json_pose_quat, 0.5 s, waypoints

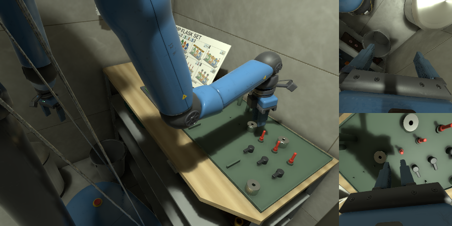R 546 -353 820, 16 -11 -98, -60 -80 0, 24. L 143 510 607, 0 0 -100, -30 95 0, 94. Base. Camera -111 -480 1290, 61 51 -61, 66 -75 2
{"right": {"position": [0.546, -0.353, 0.820], "rotation": [0.029, 0.944, -0.316, 0.093], "gripper": 0.024}, "left": {"position": [0.143, 0.510, 0.607], "rotation": [0.000, 0.151, -0.989, 0.001], "gripper": 0.094}, "base": [0.000, 0.000, 0.000]}

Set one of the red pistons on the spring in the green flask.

{"right": {"position": [0.552, -0.384, 0.812], "rotation": [0.031, 0.937, -0.334, 0.096]}, "left": {"position": [0.144, 0.510, 0.607]}}
